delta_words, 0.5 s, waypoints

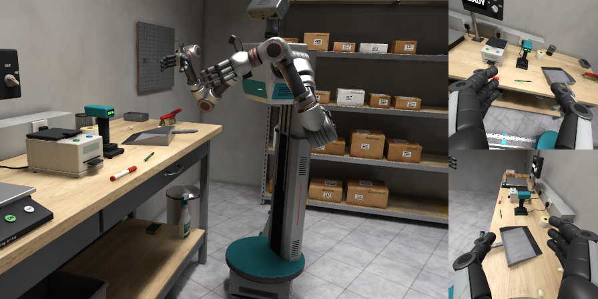R -264 68 1956, -38 35 -86, -92 -17 35, 91, tips 0 -58 145, 23 51 147, 0 51 147, -23 51 147. L -40 67 1326, -88 40 26, 21 -17 96, 91, tips 0 58 146, 23 -51 147, 0 -51 147, -23 -51 147. Base. Camera 1306, 1 24 97, 100 -4 0

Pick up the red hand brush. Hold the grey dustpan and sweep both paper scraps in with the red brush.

R left 8 down 48 away 58 tipaway 14 tipright 7 close 23t500514500i500491500m500491500r500491500 L left 88 down 45 away 64 tipnear 1 ccw 2 tipright 5 close 29t500484500i500514500m500514500r500514500 B500500501
